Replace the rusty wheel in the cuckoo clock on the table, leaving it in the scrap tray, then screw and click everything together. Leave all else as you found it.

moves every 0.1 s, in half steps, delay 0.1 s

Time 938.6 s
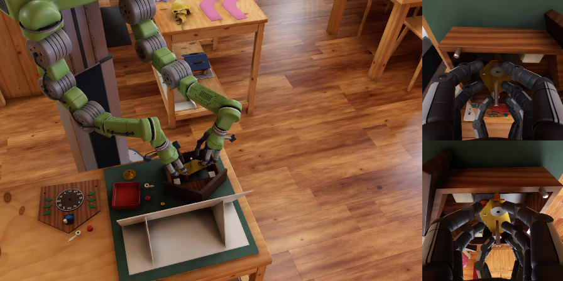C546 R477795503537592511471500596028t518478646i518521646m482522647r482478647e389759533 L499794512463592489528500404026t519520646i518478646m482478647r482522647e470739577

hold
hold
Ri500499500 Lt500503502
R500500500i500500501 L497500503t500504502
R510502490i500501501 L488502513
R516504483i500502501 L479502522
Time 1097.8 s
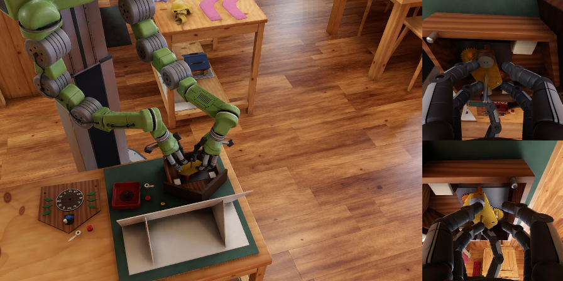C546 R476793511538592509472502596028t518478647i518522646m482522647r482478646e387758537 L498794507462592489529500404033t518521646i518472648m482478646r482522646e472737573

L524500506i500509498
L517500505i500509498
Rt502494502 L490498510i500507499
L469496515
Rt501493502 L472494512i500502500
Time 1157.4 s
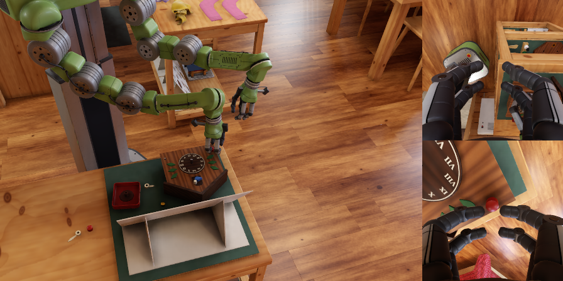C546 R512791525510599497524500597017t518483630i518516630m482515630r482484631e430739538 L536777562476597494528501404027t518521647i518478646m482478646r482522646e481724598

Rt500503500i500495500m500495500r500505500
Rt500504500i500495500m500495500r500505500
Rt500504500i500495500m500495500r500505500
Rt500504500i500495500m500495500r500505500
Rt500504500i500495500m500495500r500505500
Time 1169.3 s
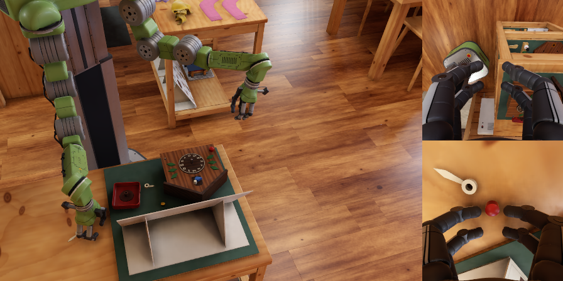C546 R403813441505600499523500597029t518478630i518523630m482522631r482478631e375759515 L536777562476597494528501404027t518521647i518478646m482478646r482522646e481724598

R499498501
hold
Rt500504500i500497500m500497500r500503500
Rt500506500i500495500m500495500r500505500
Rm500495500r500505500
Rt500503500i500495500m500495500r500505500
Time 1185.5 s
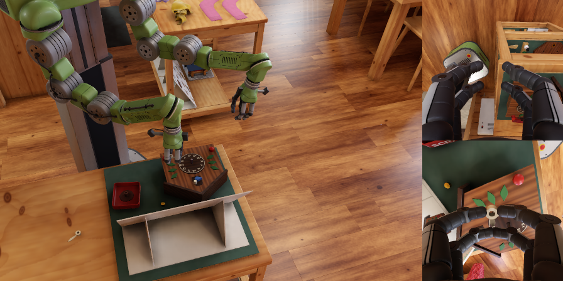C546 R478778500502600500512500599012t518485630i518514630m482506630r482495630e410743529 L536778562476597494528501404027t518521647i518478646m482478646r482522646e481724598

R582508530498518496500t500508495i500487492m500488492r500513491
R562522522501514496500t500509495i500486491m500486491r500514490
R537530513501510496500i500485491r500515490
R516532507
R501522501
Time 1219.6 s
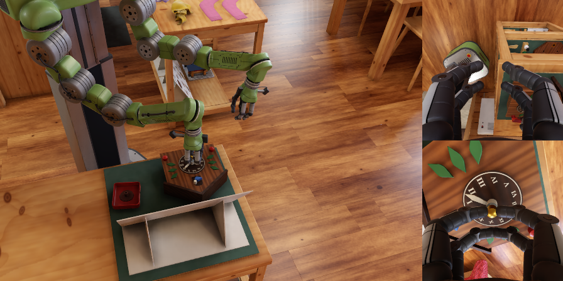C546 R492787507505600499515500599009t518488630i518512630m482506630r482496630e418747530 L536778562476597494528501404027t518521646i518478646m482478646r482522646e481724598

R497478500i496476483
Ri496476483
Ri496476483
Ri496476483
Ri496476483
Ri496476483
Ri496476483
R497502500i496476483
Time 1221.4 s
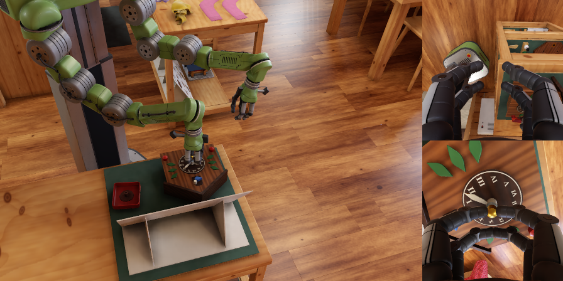C546 R492788507505600499515500599009t518488630i518512630m482506630r482496630e418747530 L536778562476597494528501404027t518521646i518478646m482478646r482522646e481724598

R496504499i496476483
R497504500i496476483
R497506500i496476483
R497498500i496476483
Ri496476483
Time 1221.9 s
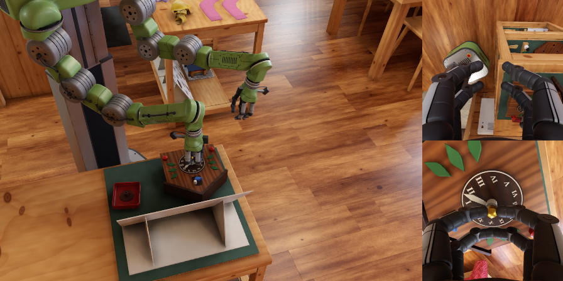C546 R492789506505600499515500599009t518488630i518512630m482506630r482496630e418747530 L536778562476597494528501404027t518521647i518478646m482478646r482522646e481724598

Ri496476483
Ri496476483
Ri496476483
Ri496476483
R494498500i495476483
Ri495476483
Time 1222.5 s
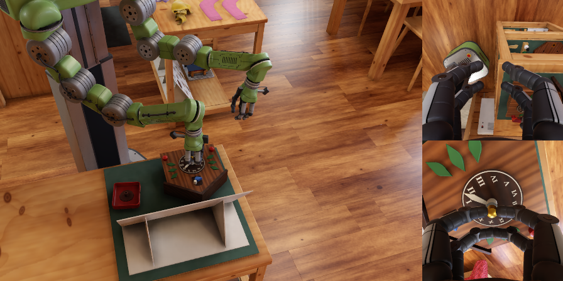C546 R492788506505600499515500599009t518488630i518512630m482506630r482496630e418747530 L536778562476597494528501404027t518521646i518478646m482478646r482522646e481724598

R494496500i495476483
R494484500i495476483
R491474495i495476483
R475482477500494500500i495476483
R456498456500488500500i495476483
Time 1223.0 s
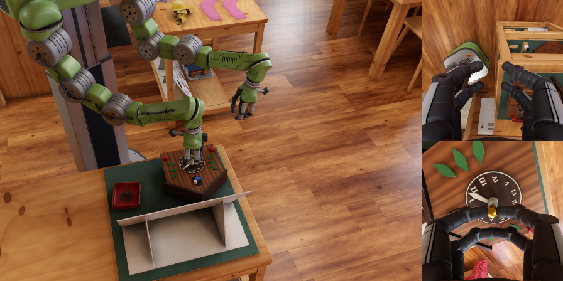C546 R490785505505600499514500599009t518488630i518512630m482506630r482496630e417746530 L536777562476597494528501404027t518521647i518478646m482478646r482522646e481724598

R439510445501476501500i495476483
R430514445501468501500i495476483
R428518448499462501500i495476483
R429518450499462501500i495476483
R431516451499462501500i495476483
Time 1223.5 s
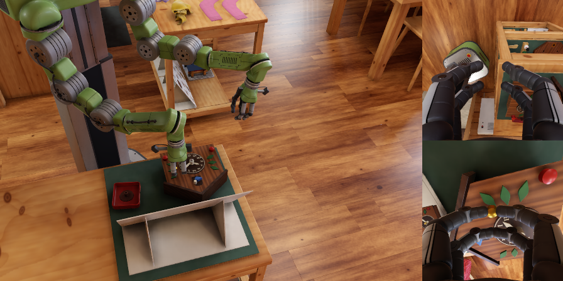C546 R474789490505600501486500599009t518488630i518512630m482506630r482496630e406750525 L536777562476597494528501404027t518521647i518478646m482478646r482522646e481724598

R432516453500462503500i495476483
R432516453500462503500i495476483
R432516453500462500500i495476483
R431516451500462500500i495476483
R431516454500462500500i495476483
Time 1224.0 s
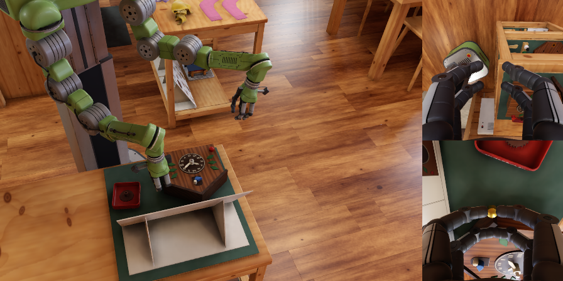C546 R456794477504600503453500588009t518488630i518512630m482506630r482496630e396752522 L536777562476597494528501404027t518521647i518478646m482478646r482522646e481724598

R434516454499462501500i495476483
R435518455499462501500i495476483
R438516455500464500500i495476483
R441516458500464500500i495476483
R445514459500462500500i495476483
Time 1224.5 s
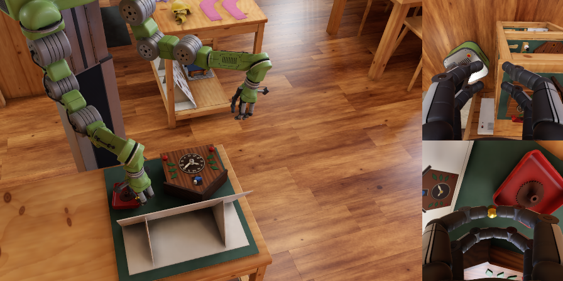C546 R440798465503600504426500568009t518488630i518512630m482506630r482496630e389752519 L536777562476597494528501404027t518521646i518478646m482478646r482522646e481724598

R452516463500462500500i495476483
R469514471500462500500i495476483
R490512482500466500500i495476483
R530506503500476500500t501515490i495476483
R566504526499486499500i495476483
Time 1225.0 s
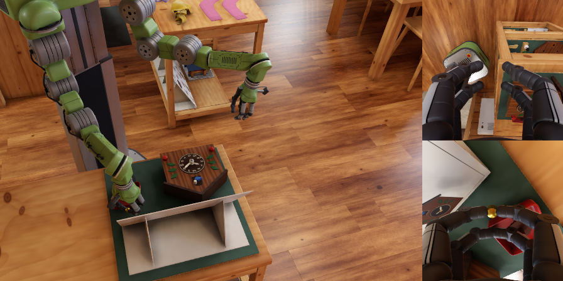C546 R436802459502600506409499542009t519488630i518512630m482506630r482496630e389751516 L536777562476597494528501404027t518521647i518478646m482478646r482522646e481724598

R588502541497494500500i495476483
R593504547t499515491i495476483
R589510545i495476483
R580520540i495476483
R556528528i495476483
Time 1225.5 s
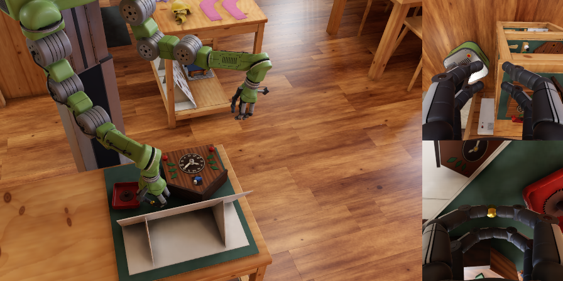C546 R459805470501600505408499539009t519487630i518512630m482506630r482496630e400750517 L536777562476597494528501404027t518521647i518478646m482478646r482522646e481724598

R532532516i495476483
R512530508i495476483
R502522504i495476483
R497510500i495476483
Ri495476483
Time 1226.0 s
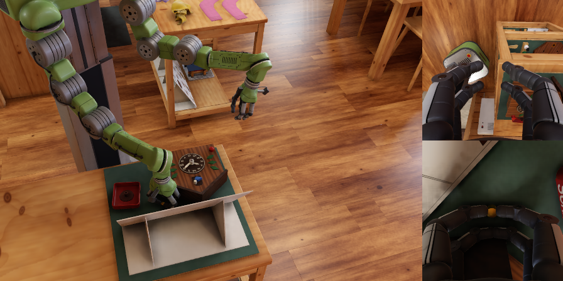C546 R464811472501600505408499539009t519487630i518512630m482506630r482496630e402752518 L536777562476597494528501404027t518521647i518478646m482478646r482522646e481724598

Rt499515490i495476483
Ri496476483
Rt500512493i498481488m500482488r500518487
R497502500t500504498i499493497m500493497r500507497
Rt500499500i500500501m500500501r500500501
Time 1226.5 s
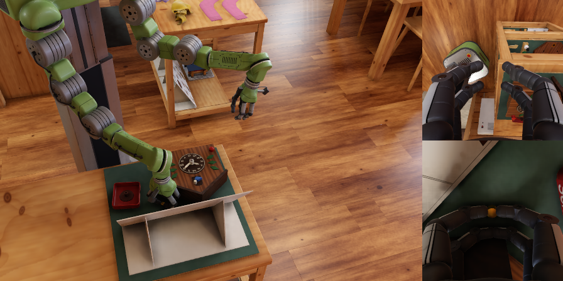C546 R464811472502600505408500540009t519487630i518512630m482506630r482496630e402752518 L536777562476597494528501404027t518521647i518478646m482478646r482522646e481724598

Rt500498500i500501500m500501500r500499500
Rt500498500i500502500m500501499r500499499
R497500500t500498500m500502499r500498499
R497492500t500495500i500505500m500506499r500494499
R496474502t500490500i500510499m500512499r500486499
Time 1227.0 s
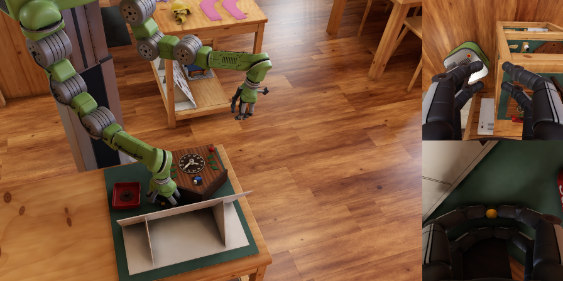C546 R464811472502600505408500540016t519483631i518515631m482509631r482492631e402752518 L536777562476597494528501404027t518521646i518478646m482478646r482522646e481724598

R496452502t500494500i500507500m500511500
R497424500500502500500t500499500i500503500r500491500
R496406499501506501500
R490410496501512501500
R487428493501518501500
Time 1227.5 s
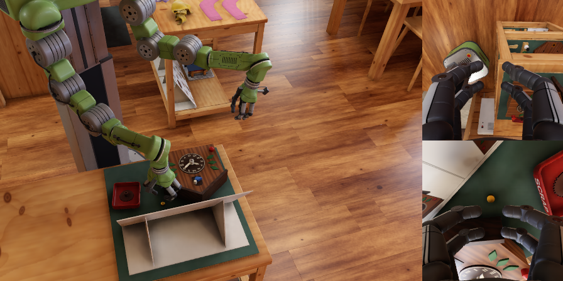C546 R463792472502600504410500544027t519479631i518521630m482520631r482480630e402746517 L536777562476597494528501404027t518521646i518478646m482478646r482522646e481724598

R480468492500528503500t499501500
R477500489500536503500
R476526491500540503500
R480530495499540501500
R488518510499538501500
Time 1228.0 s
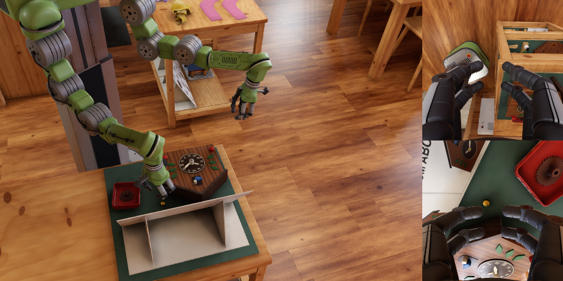C546 R458793470502600504428499569026t518480631i518521630m482520631r482480630e400748517 L536777562476597494528501404027t518521646i518478646m482478646r482522646e481724598

R496498521499538501500
R504484525499538501500
R509480522500536500500
R510484512500536500500
R509490505499538501500
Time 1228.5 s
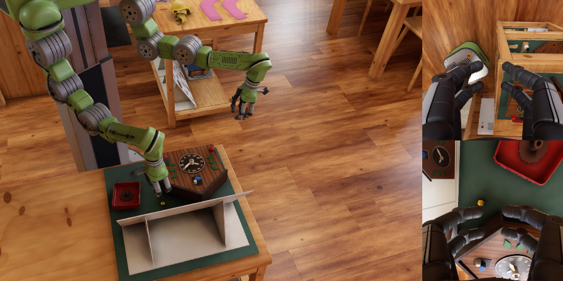C546 R459790474502600502455499589025t518480631i518521630m482520631r482480630e400749519 L536777562476597494528501404027t518521646i518478646m482478646r482522646e481724598

R507494501500540503500
R506494497500540500500
R504496496500540500500
R504496496500540500500
R504496496500538500500
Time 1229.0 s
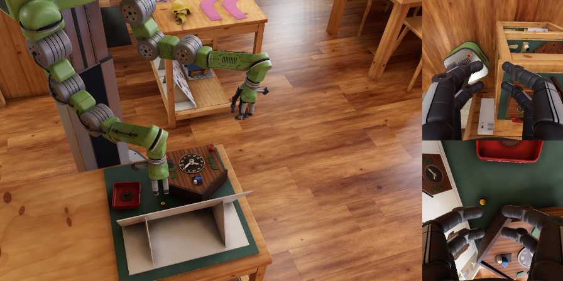C546 R461789474501600501490499600025t518480631i518521630m482520631r482480630e402749518 L536777562476597494528501404027t518521647i518478646m482478646r482522646e481724598

R503498494497538500500
R503500491497540500500
R501500490500540500500
R500500492500538500500
R500500492499538499500
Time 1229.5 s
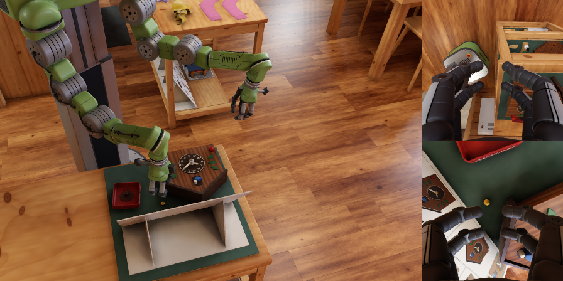C546 R462789471501600500526500597025t518480631i518521630m482520631r482480630e404750517 L536777562476597494528501404027t518521646i518478646m482478646r482522646e481724598

R501502493499540499500
R500500492499540499500
R500502492499538499500
R500502492499538499500
R498504493500540500500
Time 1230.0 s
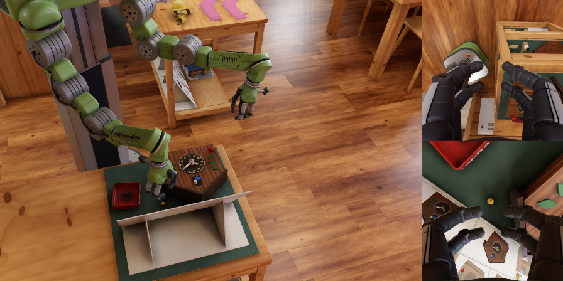C546 R463790469502600498558501581025t518480631i518521630m482520631r482480630e404751516 L536777562476597494528501404027t518521647i518478646m482478646r482522646e481724598

R497504492497540500500
R497504492499540499500
R497508494499538499500
R497510494499538499500
R498510496499538499500
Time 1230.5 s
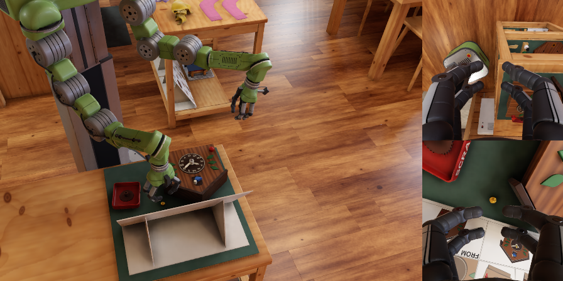C546 R463792467501600497581501558025t518480631i518521630m482520631r482480630e405752515 L536777562476597494528501404027t518521647i518478646m482478646r482522646e481724598

R497514494499540499500
R497518494499540499500
R497524494499540499500
R497530497499538499500
R496544499499532499500
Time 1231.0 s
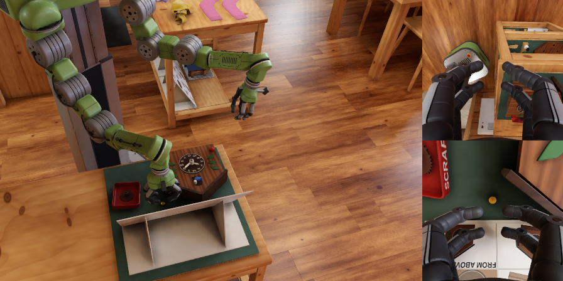C546 R463798465500600495597501523025t518480631i518521630m482520631r482480630e405755515 L536777562476597494528501404027t518521647i518478646m482478646r482522646e481724598

R496552499498524496500
R497536500500512497500
hold
R499498501499500499500
hold
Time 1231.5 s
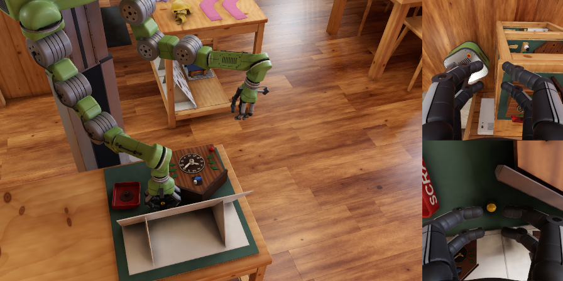C546 R463806465501600495599500512025t518480631i518521630m482520631r482480630e403757516 L536777562476597494528501404027t518521647i518478646m482478646r482522646e481724598

hold
hold
R484476496500490500500
R472454495501480501500
R459458494501470501500
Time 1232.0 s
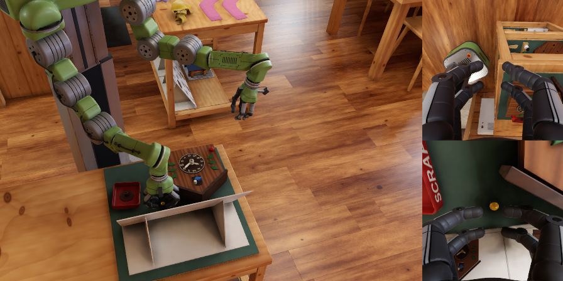C546 R460801465501600495598500518025t518480631i518521631m482520631r482480630e402757516 L536778562476597494528501404027t518521647i518478646m482478646r482522646e481724598

R452478493500464503500
R449492493500462503500
R450500492501462501500
R450506492503460503500
R449508493503460503500
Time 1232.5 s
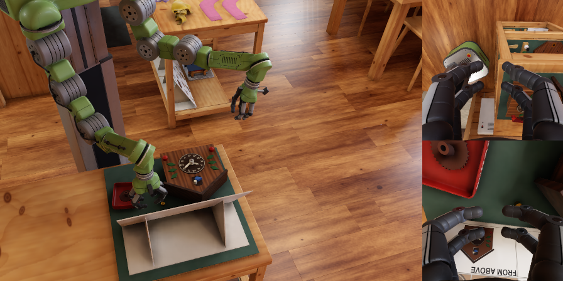C546 R448799462501600496586501550025t518480631i518521631m482520631r482480630e395759517 L536777562476597494528501404027t518521647i518478646m482478646r482522646e481724598

R450510494501462501500
R450510494501462501500
R450508494500462503500
R452506493500462503500
R453502492501462501500
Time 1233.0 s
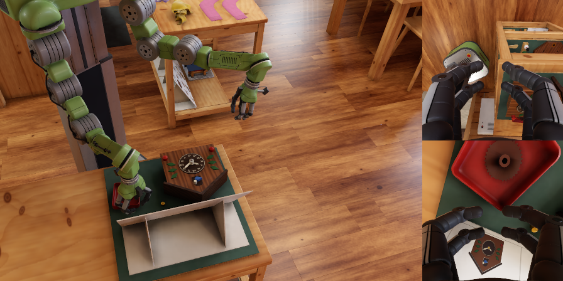C546 R436802460501600497564501577025t518480631i518521631m482520631r482480630e388761519 L536777562476597494528501404027t518521646i518478646m482478646r482522646e481724598

R456498491501460501500
R459492489500460500500
R463484487500462500500
R470476485501462501500
R480470484501462501500
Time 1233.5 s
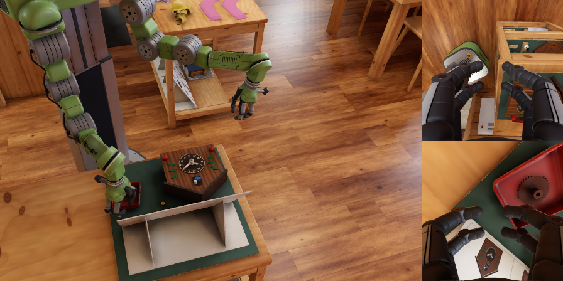C546 R426799457502600499533500594025t518480631i518521631m482520631r482480630e384760519 L536777562476597494528501404027t518521647i518478646m482478646r482522646e481724598

R494474489501462501500
R507482496500462500500
R519490504500460500500
R524494509500460500500
R530498515500462500500
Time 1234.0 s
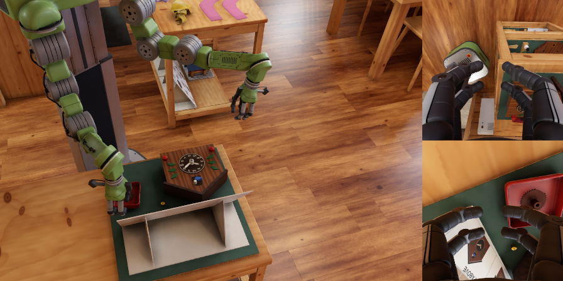C546 R428795456502600500498500600025t518480631i518521631m482520631r482480630e386755516 L536777562476597494528501404027t518521647i518478646m482478646r482522646e481724598

R534504516501462499500
R536506517501462499500
R539508520501462499500
R542510520500462500500
R543512521501462499500
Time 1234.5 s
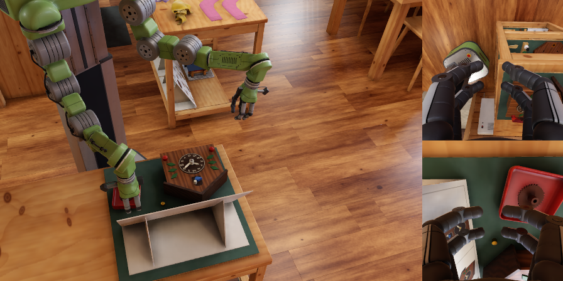C546 R439797461501600502463499593025t518480631i518521631m482520631r482480630e390754517 L536777562476597494528501404027t518521647i518478646m482478646r482522646e481724598

R543512521500462497500
R543512521500462497500
R543512521500460497500
R542512520500462497500
R540514521500462497500
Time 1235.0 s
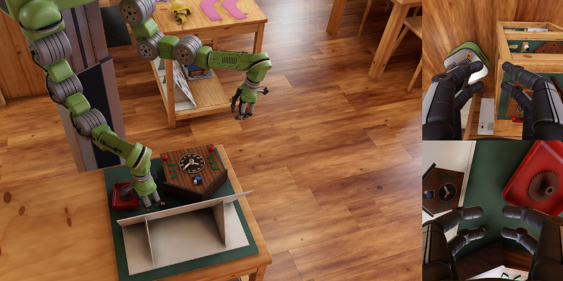C546 R450801466501600503433499575025t518480631i518521631m482520631r482480630e395754517 L536777562476597494528501404027t518521646i518478646m482478646r482522646e481724598

R542512520500462497500
R542512520501462499500
R540512519500462497500
R536514517500464497500
R533512517500468497500
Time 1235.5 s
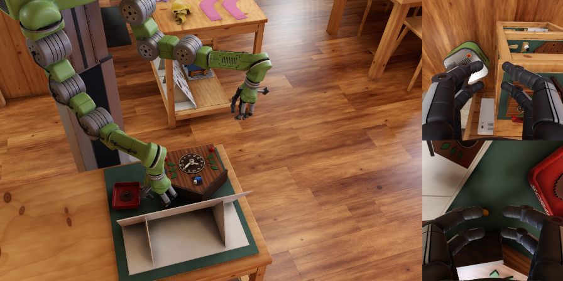C546 R461805471501600504412499548025t518480631i518521631m482520631r482480630e401752517 L536777562476597494528501404027t518521646i518478646m482478646r482522646e481724598

R519506512500480497500
hold
R497498500
hold
hold
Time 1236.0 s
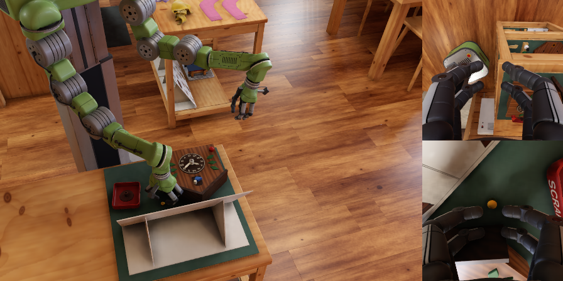C546 R464806473502600504408500540025t518480631i518521631m482520631r482480630e402752518 L536777562476597494528501404027t518521646i518478646m482478646r482522646e481724598

R497514500
R496526499
R497526500
R497516500
R499508501
